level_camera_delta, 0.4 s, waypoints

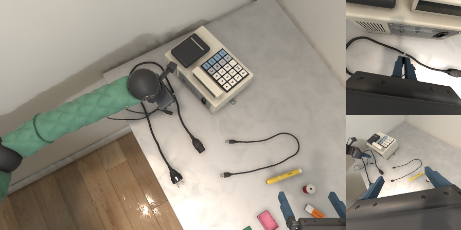R 311 723 29, -3 64 77, 100 4 0, 110. L -16 950 379, 33 92 22, 54 1 -84, 8. Camera 1005, 0 95 31, 100 0 0

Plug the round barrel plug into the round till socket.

R500500500500500500500 L512501526502485497492
